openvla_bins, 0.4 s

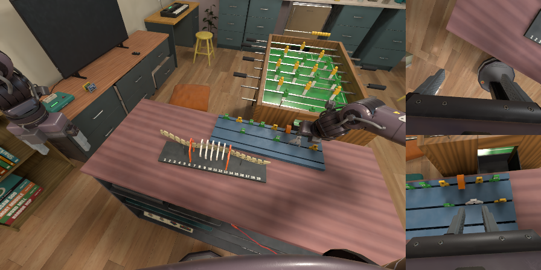R 428 0 707, 17 16 97, 95 24 -20, 32. L -411 39 505, 0 64 76, 99 -9 7, 110. Base. Head -7 50. Camera 678, 0 -64 -77

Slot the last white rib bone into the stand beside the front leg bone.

132 131 145 128 128 128 74 128 128 128 128 128 128 255 128 128 128 128 128
